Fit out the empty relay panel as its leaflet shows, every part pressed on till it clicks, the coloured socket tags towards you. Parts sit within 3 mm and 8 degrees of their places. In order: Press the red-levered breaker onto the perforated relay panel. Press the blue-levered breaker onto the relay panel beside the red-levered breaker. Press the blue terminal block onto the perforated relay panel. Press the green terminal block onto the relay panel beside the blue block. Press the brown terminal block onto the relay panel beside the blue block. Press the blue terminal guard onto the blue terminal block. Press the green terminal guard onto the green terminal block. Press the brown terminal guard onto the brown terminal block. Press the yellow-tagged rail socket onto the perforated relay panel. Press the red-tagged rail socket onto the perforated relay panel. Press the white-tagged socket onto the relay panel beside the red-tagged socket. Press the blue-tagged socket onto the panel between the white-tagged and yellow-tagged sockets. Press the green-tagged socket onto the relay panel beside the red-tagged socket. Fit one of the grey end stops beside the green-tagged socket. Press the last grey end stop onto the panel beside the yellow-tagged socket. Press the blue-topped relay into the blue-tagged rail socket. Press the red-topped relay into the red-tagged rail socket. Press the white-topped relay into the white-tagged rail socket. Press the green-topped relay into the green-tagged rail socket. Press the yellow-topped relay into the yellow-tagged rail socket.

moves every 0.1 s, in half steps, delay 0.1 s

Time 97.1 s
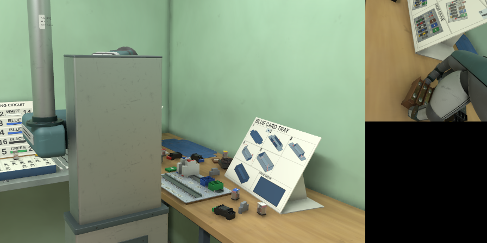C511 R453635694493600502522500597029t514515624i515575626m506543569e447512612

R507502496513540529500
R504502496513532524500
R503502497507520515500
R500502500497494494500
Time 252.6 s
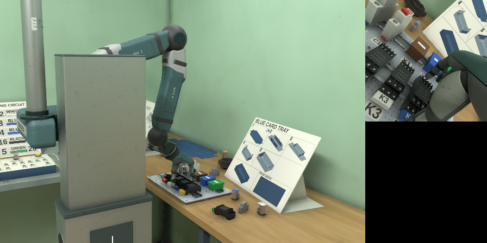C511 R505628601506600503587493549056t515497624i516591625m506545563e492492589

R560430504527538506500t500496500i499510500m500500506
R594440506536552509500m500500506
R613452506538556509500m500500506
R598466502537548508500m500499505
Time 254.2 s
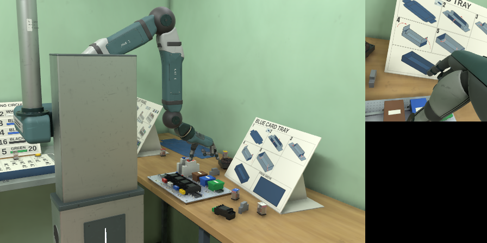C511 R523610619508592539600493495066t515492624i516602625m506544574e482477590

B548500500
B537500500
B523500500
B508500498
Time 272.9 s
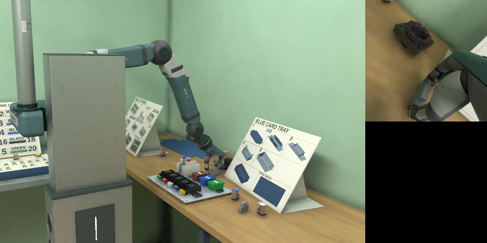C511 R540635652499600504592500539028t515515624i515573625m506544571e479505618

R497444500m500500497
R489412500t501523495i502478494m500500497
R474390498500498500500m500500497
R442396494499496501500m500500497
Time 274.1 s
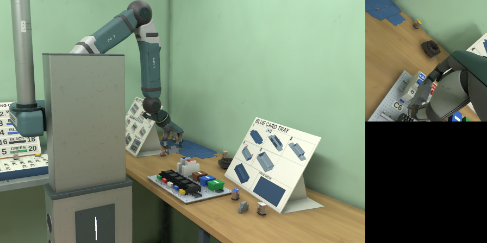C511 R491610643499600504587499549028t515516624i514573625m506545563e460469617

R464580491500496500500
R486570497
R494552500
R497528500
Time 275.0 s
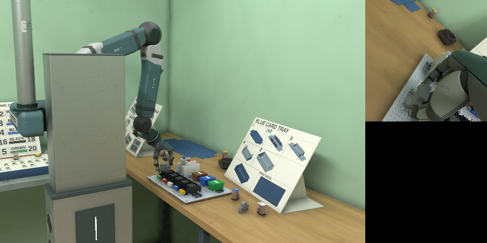C511 R483628641498600504586500551028t515516624i514573625m506545563e468488625

R500512500
R500512500
R500512500
R501510499500498500500t501523495m500500499
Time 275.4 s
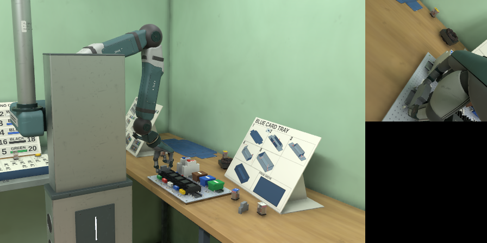C511 R483630641499600503585500553028t515515624i515572625m506545563e469490626

R501512499
R500516500500500500500
R500518500
R500520500
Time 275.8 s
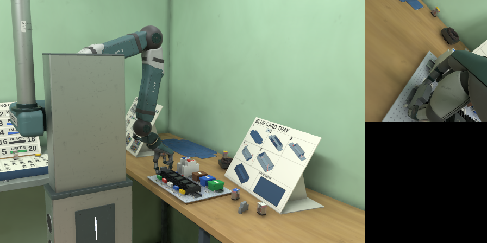C511 R483632640499600503585499553028t515515624i514572625m506545562e470492626

hold
hold
R500502500
R500494500
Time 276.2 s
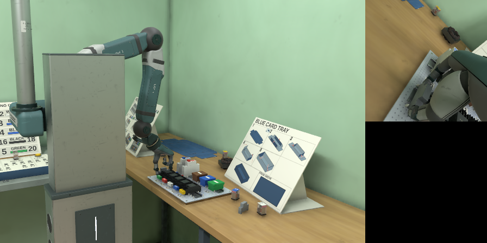C511 R484633640499600503585499553028t515515624i514572625m506545562e470493626

R500494500
hold
hold
R500498500t501512499i502489498
R500494500t500499500i500499500
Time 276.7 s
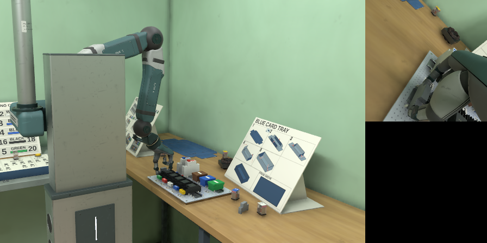C511 R483632641499600502585499553028t515515624i515572625m506545562e470492626

R500466500t500498500i500502500
R500432497499498499500t500496500i500504500
R504412482491488492500t500493500i500511500m500499503
R513412463483480483500t500496500m500499507
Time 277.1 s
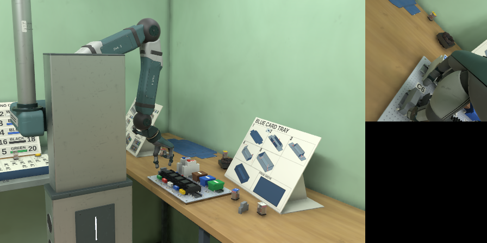C511 R484622640501600501584499555033t515512624i515575625m506545562e467484624

R545444441476478479500m500498507
R580482428471480475500t500501500m500500506
R610504440473484477500m500500505
R624514461476486482500m500501504
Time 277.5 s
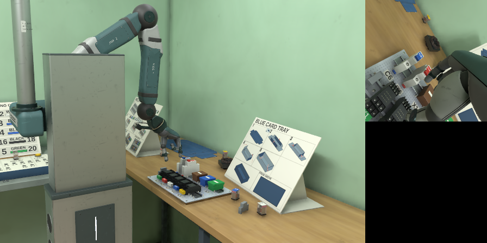C511 R497612627518597485574497567040t515509624i515584625m506543571e465473613

R600534477478486485500
R563552483483484486500
R531538491489490492500m500500501
R510514496
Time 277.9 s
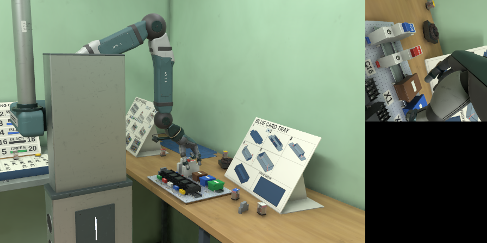C511 R516620622530592473566500575040t515509624i515584625m506544574e473481608

hold
R500500500
hold
B494500500
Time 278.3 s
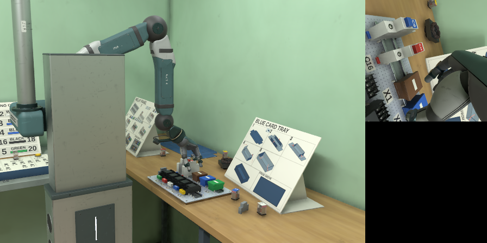C511 R516621621531591473566500575040t515509624i515584625m506544574e475483608

B483500500
B470500500
B459500500
B450500500
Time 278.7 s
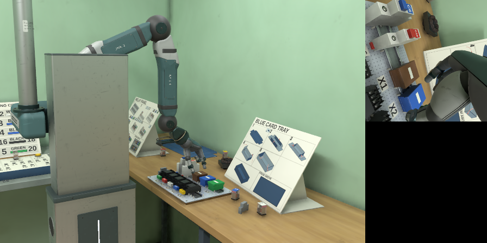C511 R521621614531591473566500575040t515509624i515584625m506544574e478483602

B443500500
B439500500
B436500500
B436500500
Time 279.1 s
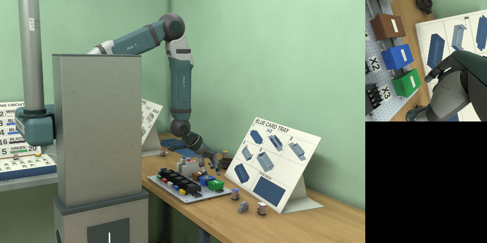C511 R534621592531591473566500575040t515509624i515584625m506544574e491483582

B438500500
B444500500
B451500500
B461500500
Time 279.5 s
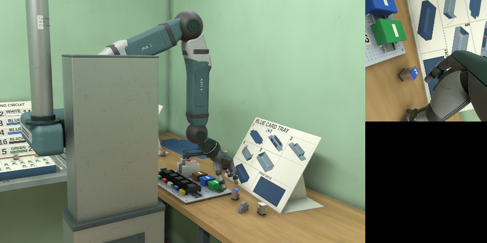C511 R548621570531591473566500575040t515509624i515584625m506544574e504483559

B471500500
B483500500
hold
hold
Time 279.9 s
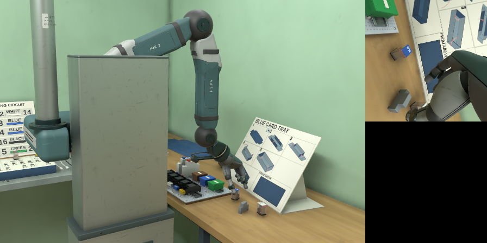C511 R553621560531591473566500575040t515509624i515584625m506544574e511483548

hold
hold
hold
hold
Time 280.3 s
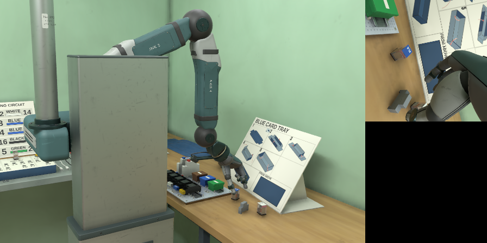C511 R553621561531591473566500575040t515509624i515584625m506544574e511483548

hold
hold
R511520488499502499500
R521542478497504497500
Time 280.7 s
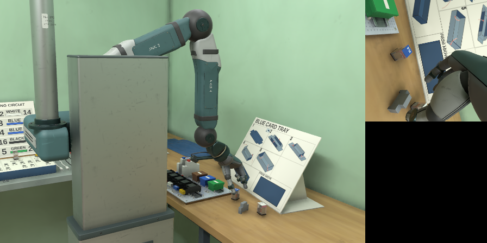C511 R553621561531591473566500575040t515509624i515584625m506544574e511483548

R518552481
R508550489
R501540496
R500530500
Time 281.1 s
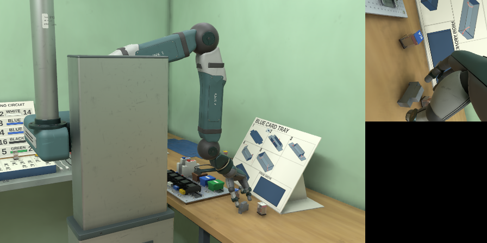C511 R556632557531590471567501574040t515509624i515584625m506544574e516493547

R500518500
hold
hold
hold
Rt500505500i500494500
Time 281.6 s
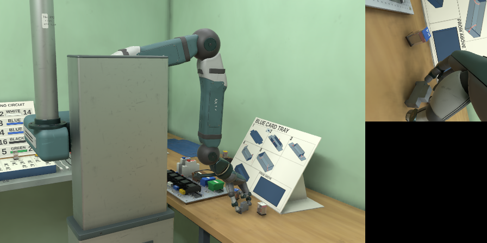C511 R556635557531590471567500574040t515509624i515584625m506544574e518498547

hold
R500502500
R500504500501502501500t500504500i500495500
R501502499507510507500
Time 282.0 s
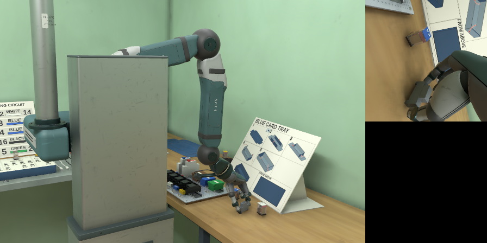C511 R556635557531591471567500574032t515513624i515578625m506544574e518498547

R504500498513520512500t500503500
R506498497522534518500t501500500i501499500
R506498497529544522500t501502500i501498500m500500498
R504500496533548521500i501497500m500500497
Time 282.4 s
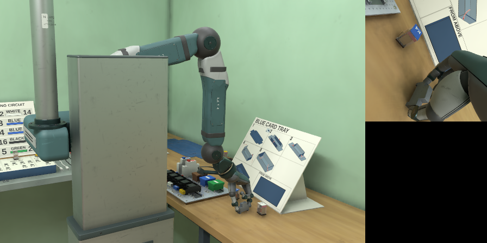C511 R557635557516596479580500560030t515515624i515576625m506544574e518497546

R504502496531548516500i500497500
R503502494527540512500t500503500m500500498
R503502494519530507500
R501502499506508503500m500500499
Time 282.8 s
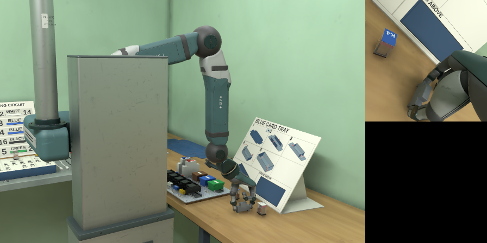C511 R557636557501600497595500531029t515515624i515575625m506544571e518496543

R500502500493490499500
hold
hold
R500500500499498499500
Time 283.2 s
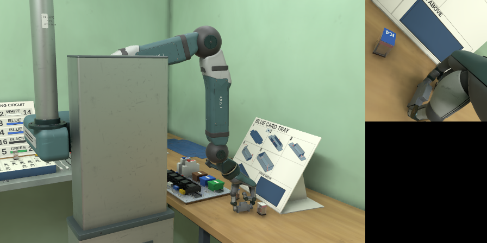C511 R557636557501600496595500533029t515515625i515575625m506544571e518496543

hold
R500502500500500500500
Rt500504499i500495499
R500500500t500511498i501489498m500500499
R499494501t501519497i502482496m500500497
R494478503t502522496i503479495
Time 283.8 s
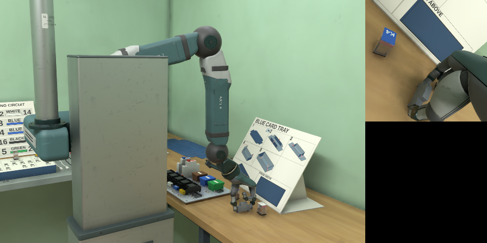C511 R557636557502600495594500533028t515516624i515574625m506544570e518496543

R486462506500498500500t502523496i503478495m500500497
R457460519500492500500m500500497
R427468533500486500500m500500497
R407476539500484500500m500500497
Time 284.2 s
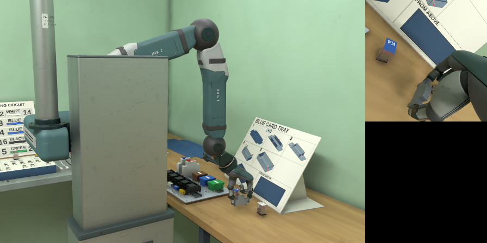C511 R552630559502600495593500535027t515517624i515574625m506544566e515489544

R400484535500482500500
R410488527500484500500
R428490520500488500500m500501499
R458496512
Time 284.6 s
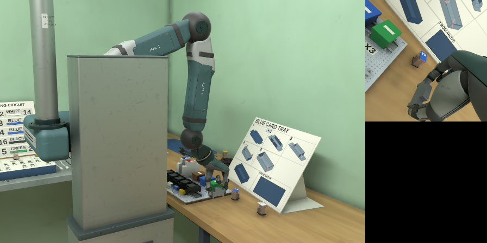C511 R533625565503600495588499547027t515517624i515574625m506544564e510484552

R486500506500498503500
hold
hold
B501500500
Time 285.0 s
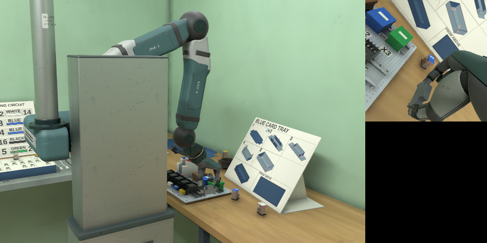C511 R527625567502600496587500549027t515517624i515574625m506545563e509484554

B510500500
B524500500
B537500500
B540500500
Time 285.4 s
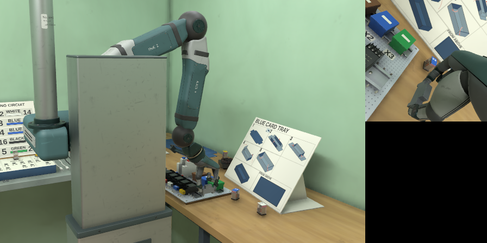C511 R525625570502600496587500549027t515517624i515574625m506545563e506484559

B534500500
B519500500
hold
hold
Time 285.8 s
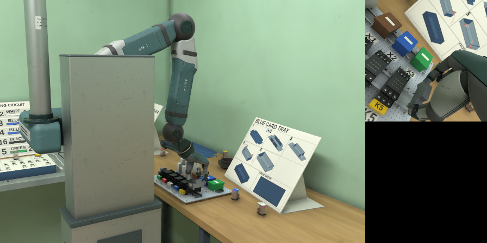C511 R517625583502600495587500549027t515517624i515574625m506545563e499484570

hold
hold
hold
hold
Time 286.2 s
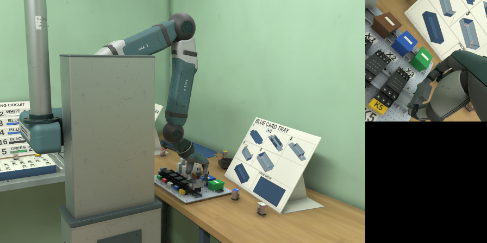C511 R518625583502600496587500549027t515517624i515574625m506545563e499484570

R501504499
R501508499499498499500
R499514499
R499518499
